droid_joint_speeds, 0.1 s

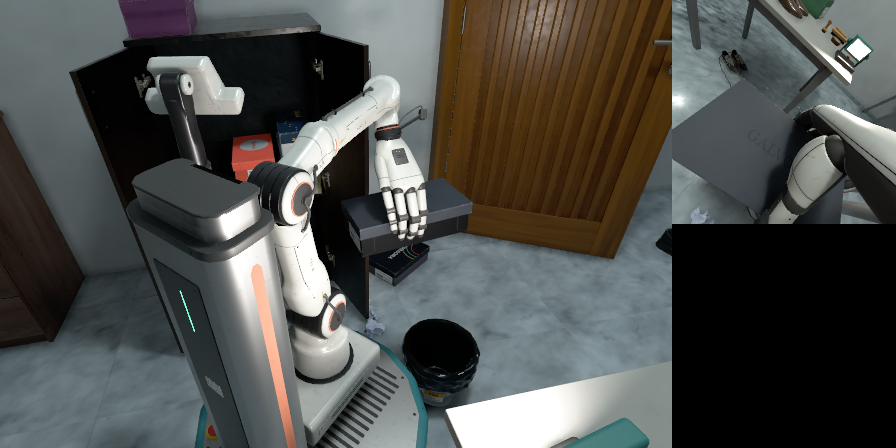R joints -6 -18 106 -75 139 72, 367 -48 738, 10 14 -98, -54 -82 -17, 136, tips 22 -26 169, 30 153 173, 5 150 178, -18 148 173, -40 147 145. Torso joints 25. Base. Camera -440 -483 1315, 64 52 -56, 61 -79 -5

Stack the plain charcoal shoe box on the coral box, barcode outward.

[0.00, 0.00, 0.00, 0.00, 0.00, 0.00, 0.00, 0.000, 0.000, 0.000, 0.000, 0.000, 0.000, 0.000, 0.000, 0.000, 0.000, 0.000, 0.000, 0.000, 0.000, 0.000, 0.000, -0.003, -0.002, 0.04]
